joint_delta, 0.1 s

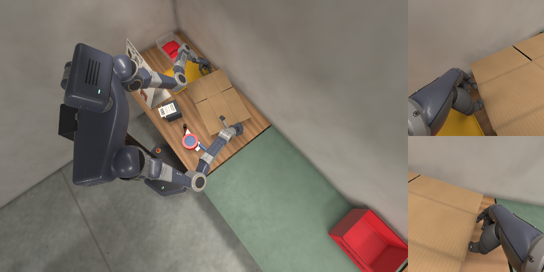R joints 16 46 -77 58 41 -34 43, 585 41 90, -7 39 -92, 98 18 0, 34, tips 10 13 124, 14 79 125, 6 44 72, -10 40 64, -21 39 58. L joints 26 48 68 48 -1 -78 -63, 496 504 90, 8 -39 -92, -98 -20 0, 14, tips 14 -27 123, 15 -69 124, 6 -43 71, -10 -40 63, -21 -39 57. Torso joints 701. Base. Camera 349 -403 1266, 3 34 -94, 98 -19 -4

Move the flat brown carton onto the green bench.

R521496506517563516458486t505508499i502494499m500500497r500500497l501500499 L528519500471500458515509t501508502i500493502m500500499r500499500l500499500 B500500500
